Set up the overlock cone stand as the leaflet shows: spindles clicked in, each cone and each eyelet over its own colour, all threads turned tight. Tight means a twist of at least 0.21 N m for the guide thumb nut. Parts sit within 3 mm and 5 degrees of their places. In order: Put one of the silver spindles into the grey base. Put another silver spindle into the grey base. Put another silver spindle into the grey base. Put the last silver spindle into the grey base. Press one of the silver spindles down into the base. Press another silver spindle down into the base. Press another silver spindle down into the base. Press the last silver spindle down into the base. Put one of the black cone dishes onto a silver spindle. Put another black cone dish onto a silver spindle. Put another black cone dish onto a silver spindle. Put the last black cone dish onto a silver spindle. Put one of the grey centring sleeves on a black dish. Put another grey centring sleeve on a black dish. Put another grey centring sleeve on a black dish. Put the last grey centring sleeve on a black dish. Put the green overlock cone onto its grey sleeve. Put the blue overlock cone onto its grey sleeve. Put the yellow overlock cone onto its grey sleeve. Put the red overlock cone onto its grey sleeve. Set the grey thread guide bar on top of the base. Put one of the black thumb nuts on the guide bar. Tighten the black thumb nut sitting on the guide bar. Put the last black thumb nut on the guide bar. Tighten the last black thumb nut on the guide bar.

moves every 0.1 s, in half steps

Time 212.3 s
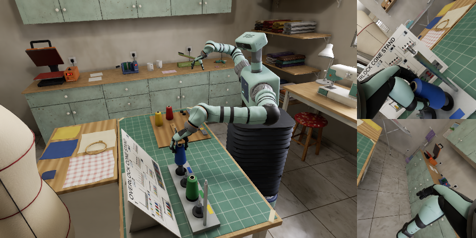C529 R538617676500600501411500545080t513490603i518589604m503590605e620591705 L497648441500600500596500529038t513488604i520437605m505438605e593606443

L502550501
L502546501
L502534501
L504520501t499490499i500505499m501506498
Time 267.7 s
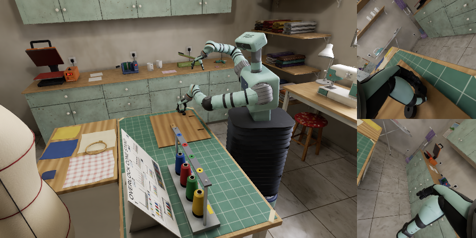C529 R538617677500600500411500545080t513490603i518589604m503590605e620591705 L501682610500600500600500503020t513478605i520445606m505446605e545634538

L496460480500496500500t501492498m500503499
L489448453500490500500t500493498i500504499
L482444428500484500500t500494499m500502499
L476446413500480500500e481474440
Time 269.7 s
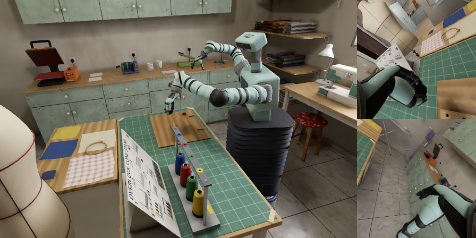C529 R538617677500600500411500545080t513490603i518589604m503590605e620591705 L484635515500600500556500583020t513478604i521445605m505447605e549598479

L510456398500470500500e529458465
Re500496500 L512458399498470499500e533460468
L514458400498472499500
L515458400500474500500
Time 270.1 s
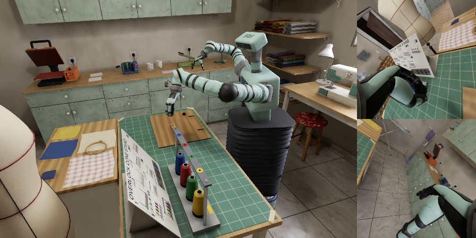C529 R538617677500600500411500545080t513490603i518589604m503590605e620591705 L487626493500600500535500594020t513478604i521445605m505447605e556590471

L515460400500474500500e530472476
L515462400498474499500
L515462400498476499500
L517468403500478500500m500504499
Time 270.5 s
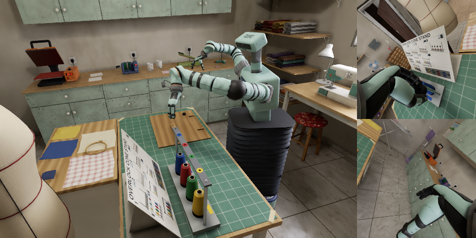C529 R538617677500600500411500545080t513490603i518589604m503590605e620591705 L491618471500600500516500599020t513478604i521445605m505447605e563585466

L517478409499482502500
L513494431498488501500
L507506456498492499500
L504504480
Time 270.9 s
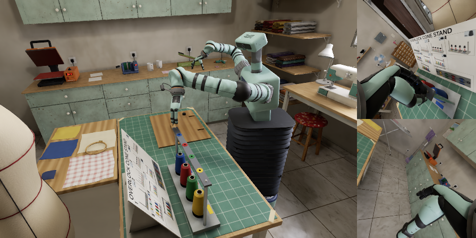C529 R538617676500600500411500545080t513490603i518589604m503590605e620591705 L493616456500600500507500600020t513478604i521445605m505446605e567586462

hold
hold
hold
L504498499
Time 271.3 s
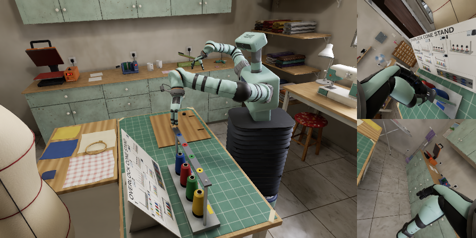C529 R538617677500600500411500545080t513490603i518589604m503590605e620591705 L493616455500600500506500600020t513478604i521445605m505446605e567586462

hold
hold
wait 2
L502496501
L503496503
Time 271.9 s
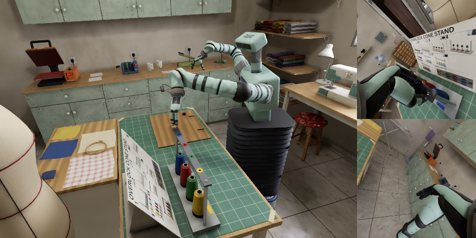C529 R538617677500600500411500545080t513490603i518589604m503590605e620591705 L493617455500600500506500600020t513478604i521445605m505446605e567586462

hold
hold
hold
L502504501
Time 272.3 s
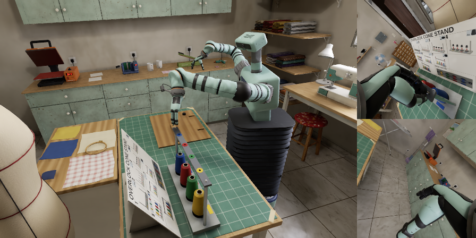C529 R538617677500600500411500545080t513490603i518589604m503590605e620591705 L493617455500600500506500600020t513478604i521445605m505446605e567586462

L501512502
L501514502500498500500
L501512502
L502510501
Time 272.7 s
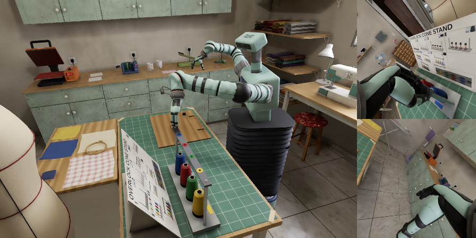C529 R538617677500600500411500545080t513490603i518589604m503590605e620591705 L493620456500600500505500600020t513478604i521445605m505446605e567587462

L502506501
L502504501
L504504501
L504502499
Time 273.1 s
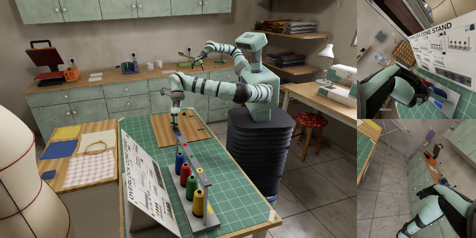C529 R538617677500600500411500545080t513490603i518589604m503590605e620591705 L493621456500600500505500600020t513478604i521445605m505447605e567588461

L502502499
hold
Li498507498m501503499
hold
hold
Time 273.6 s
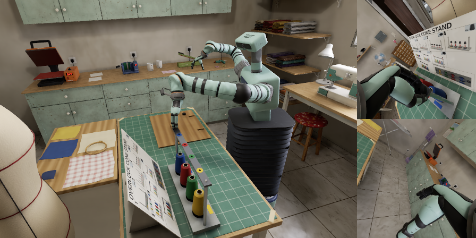C529 R538617677500600500411500545080t513490603i518589604m503590605e620591705 L493621456500600500505500600020t513478604i520445605m506447605e567588461

L502496499
L502492499
L505492497
L506494493
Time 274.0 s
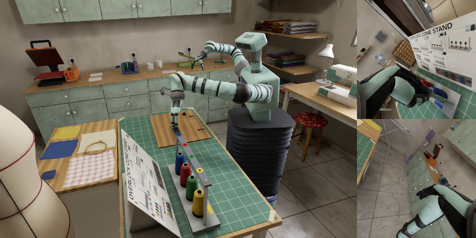C529 R537617677500600500411500545080t513490603i518589604m503590605e620591705 L493621455500600500505500600020t513478604i520445605m506446605e567587461

hold
hold
hold
hold
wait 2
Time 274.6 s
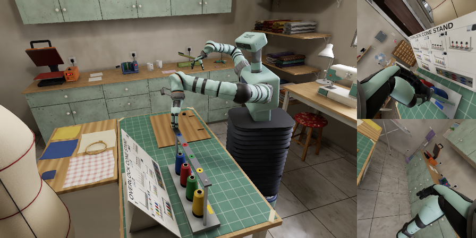C529 R538617677500600500411500545080t513490603i518589604m503590605e620591705 L493621455500600500505500600020t513478604i520445605m506446605e567587461

L503498497
L503500497
L504504499
L504504499
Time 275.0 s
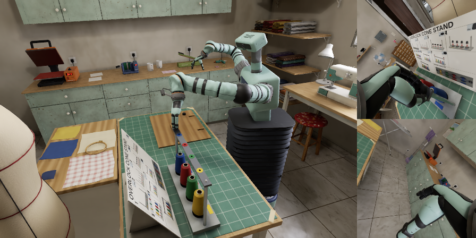C529 R538617677500600500411500545080t513490603i518589604m503590605e620591705 L494622454500600500505500600020t513478604i520445605m506446605e568588461

L502504499
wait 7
L502498499
hold
hold
L502500499500546500500
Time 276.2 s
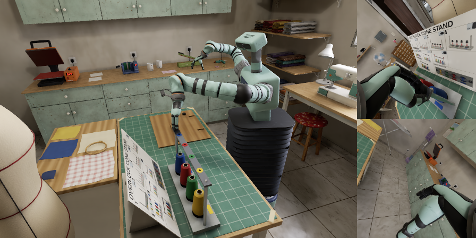C529 R538617677500600500411500545080t513490603i518589604m503590605e620591705 L494622454500600500505500600020t513479604i520445605m506446605e568588460

L501500498500592500500
L503498497500608500500
L501498498500610500500
L500500500500610500500
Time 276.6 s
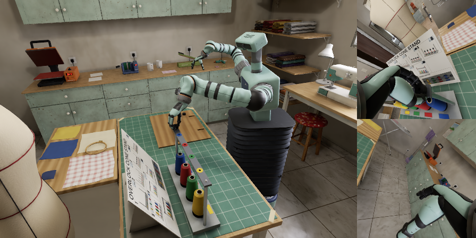C529 R538617677500600500411500545080t513490603i518589604m503590605e620591705 L493622454501600500572500569020t514478605i520445605m506446605e581592450

L500498500502608501500
L500498500502608501500
L501498502502608501500
L501498502502608501500
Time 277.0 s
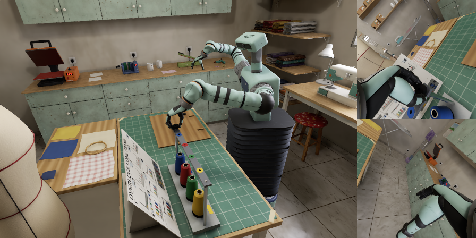C529 R538617677500600500411500545080t513490603i518589604m503590605e620591705 L493622454501600499600499495020t514478604i520445605m506446605e587595447

L501498502501610502500
L501498502501610502500
L503498503500600500500t500492498i499506499m499503499
L505498504500554500500t500497500i500502500m500501500
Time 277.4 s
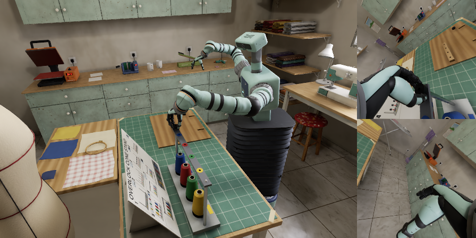C529 R538617676500600501411500545080t513490603i518589604m503590605e620591705 L493622454500600500565500424020t513478604i520445605m506446605e573600453

L508498502500500500500t500501500i500499500m500499500
L508498500498450499500t500501500m501498500
L506498500498412499500t501501500i500498500m500498500
L506496502500396500500t501502500i500497500m500498500
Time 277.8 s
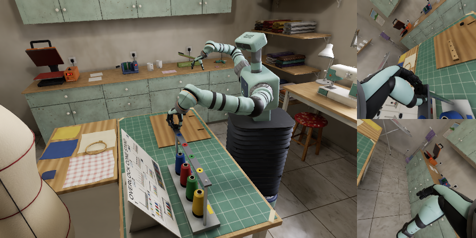C529 R538617676500600501411500545080t513490603i518589604m503590605e620591705 L493623455501600499585499447024t513480605i520443606m506443606e581598449

L502496501499394502500t500504500i500495500m500495500
L500498500499394502500t500503500i500495500m500495500
L500498500501394502500i500497500m499496499
L500496500499394502500i500499500m499499500
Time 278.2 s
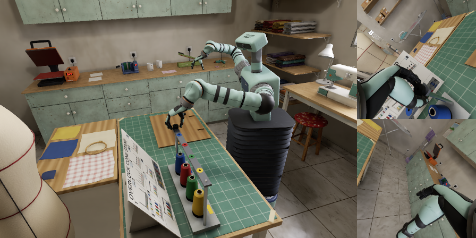C529 R538617677500600500411500545080t513490603i518589604m503590605e620591705 L494623455501600500599499514032t513483605i520438606m506438606e587594447

L502496501499394502500i500501500
L502496501499394502500t499500500m500501500
L502496501498394499500t499496500i500504500m500503500e435484543
L502496501498396499500t499494500i500506500m500505500
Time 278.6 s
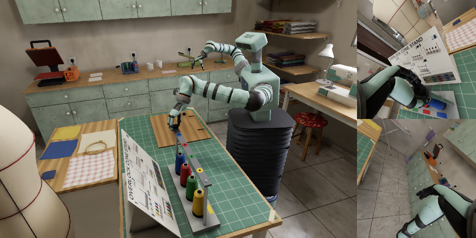C529 R538617676500600501411500545080t513490603i518589604m503590605e620591705 L493623454500600501549499587031t513483605i520439606m505438605e576592453

L502494501498404501500i500506500m500505500
L502494501498440499500t500498500m500505500
L502496501498486499500t501496499i500502499m500501499
L504498499500542500500t502492498i499503499m500502499
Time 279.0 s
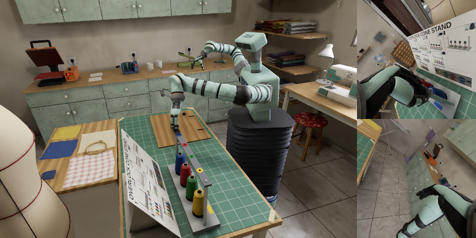C529 R537617677500600500411500545080t513490603i518589604m503590605e620591705 L493622455500600500507500600023t512479605i520444606m505443605e568590460

L504498499500586500500t502489497i499505498m500503498
L504498499500604500500
L502498499500610500500t500490498i499507499m500504499
L502496501500610500500t499490498
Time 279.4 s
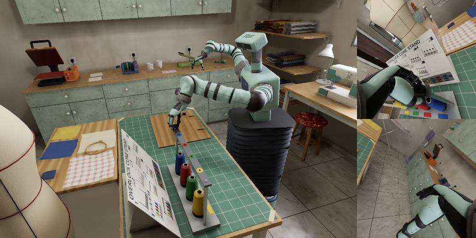C529 R538617677500600500411500545080t513490603i518589604m503590605e620591705 L493623455500600500572500570021t514477604i520444605m505444604e581594450

L502496501500610500500
L502498501502610501500
L504496499502608501500
L504496499502608501500
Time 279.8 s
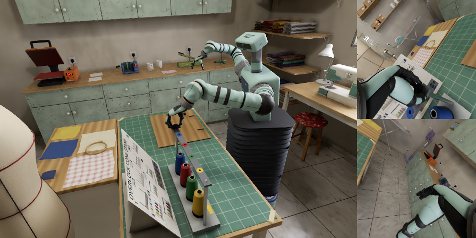C529 R538617677500600500411500545080t513490603i518589604m503590605e620591705 L493623455501600499600499495021t513477604i520444606m505443605e587595447

L502498501502608501500
L502496501502608501500t499491498
L504496501500600500500t499494498i500505498m500503499
L504498501499556502500t500498500i500502500m500501500
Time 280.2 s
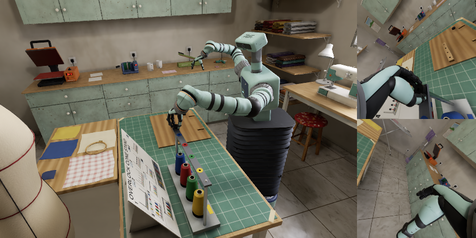C529 R538617676500600501411500545080t513490603i518589604m503590605e620591705 L493623455500600500566500425021t512477605i520444606m505443605e573601453

L504496501500502500500t500501500i500499500m500499500
L504496499501448498500i499498500m500498500e541486475
L502498499500412500500t500501500i499498500m500498500
L504498501499398502500t501502500i500497500m500497500
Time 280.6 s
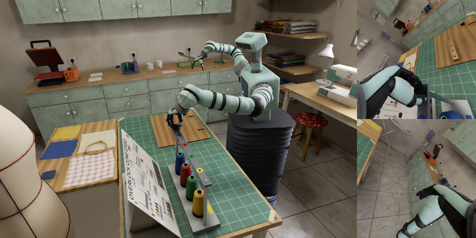C529 R538617676500600500411500545080t513490603i518589604m503590605e620591705 L493623454501600500580499439024t512479605i520442606m505442605e581598449

L501496502499394502500t501504500i500494500m500495500
L499496502500394500500i500495499
L499496502499396502500i500498499m500498500
L499498502499396502500m500501500
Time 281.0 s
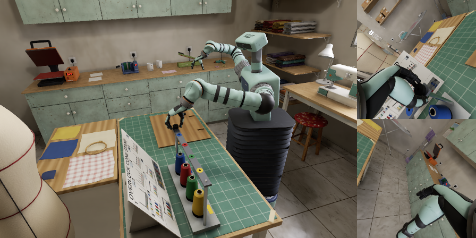C529 R538617677500600500411500545080t513490603i518589604m503590605e620591705 L493623455501600500599499514033t513482605i520437605m505437605e587594447

L502496501501394502500i500501500
L502496499499394502500i500501500
L502496499500394500500t500496500i500502500m500502500
L502496501500394500500t500494500i500504500m500505500
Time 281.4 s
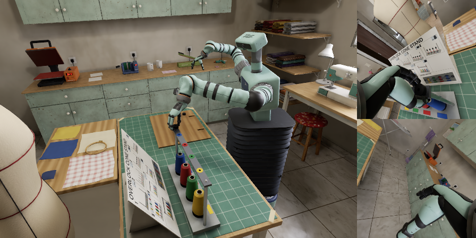C529 R538617676500600501411500545080t513490603i518589604m503590605e620591705 L493623454500600500558500581032t513483605i520438605m505439605e576593453

L502496501498402499500i500504500e435476558
L502496501496440499500t500499500i500504500m500505500
Li500504500
Lt501497499i501500500m500501500
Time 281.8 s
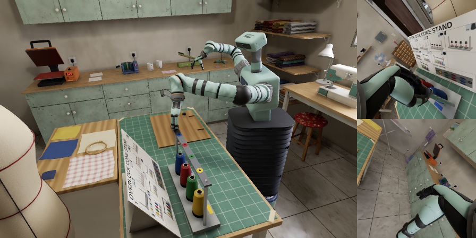C529 R537617677500600500411500545080t513490603i518589604m503590605e620591705 L493622455500600499505501600024t512480605i520443605m505444606e567589460

Lt501492498i500501500m500502499
L502498499502508499500t501493499
L502498501502544499500t501493499
L502498501500586500500t501493498m500502499
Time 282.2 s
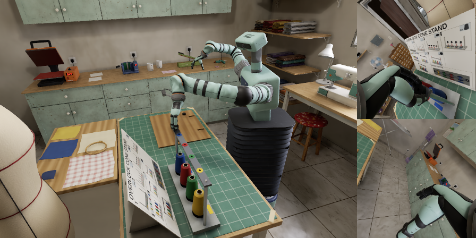C529 R538617677500600500411500545080t513490603i518589604m503590605e620591705 L493623455500600500512500599022t513478605i520443605m505444605e570591458

L502498499500604500500t501493498i500502499m500503499
L502498499502608501500t500492498i500503499m500504499
L500498500502608501500t500491498
L499496502500608500500t499490498i499504499m500505499
